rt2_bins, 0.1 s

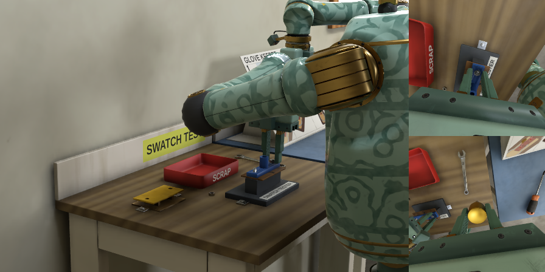R 406 -287 1061, 1 1 -100, 0 -100 -1, 37. L 352 -68 940, 0 0 -100, -100 -4 0, 21. Base. Camera -387 1345 1387, 54 -81 -24, -83 -56 1

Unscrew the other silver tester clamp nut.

0 128 128 128 128 128 128 181 128 127 128 128 128 136 255 128 128 128
